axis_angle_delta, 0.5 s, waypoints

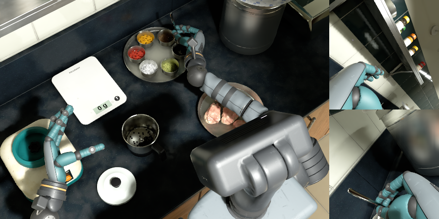R 672 -304 955, 95 13 -30, 12 -99 -6, 2, tips 15 37 125, 24 53 126, 6 55 125, -10 42 58, -21 41 52. L 424 160 1180, 8 -99 14, -97 -11 -23, 96, tips 15 12 123, 21 -106 124, 4 -106 125, -13 -107 122, -28 -104 102. Camera -75 298 2132, 39 -29 -87, -58 -81 1

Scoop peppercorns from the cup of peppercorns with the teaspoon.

right position: 0.3 -0.4 -0.3; rotation: 0.00 -0.03 -1.00 1.1; gripper: 0.0; thumb: 0.2 0.8 -0.2; index: -0.1 -0.6 -0.2; middle: 0.0 -0.3 -0.1; ring: 0.0 -0.1 0.0; little: 0.1 -0.1 0.1
left position: 0.0 0.0 0.0; rotation: -0.23 -0.97 0.09 0.1
